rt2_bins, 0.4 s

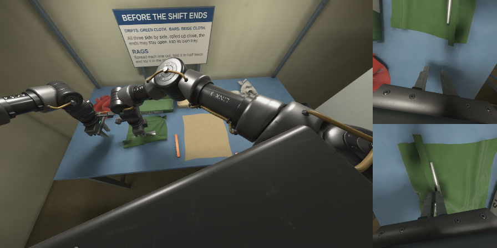R 525 67 36, 0 0 -100, 99 -12 0, 7. L 584 248 72, 0 0 -100, -95 30 0, 30. Base. Head -23 57. Camera 115 -27 671, 50 -21 -84, -39 -92 0

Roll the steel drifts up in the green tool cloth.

0 137 126 127 128 128 128 239 128 128 128 128 128 128 185 128 128 128 128 128
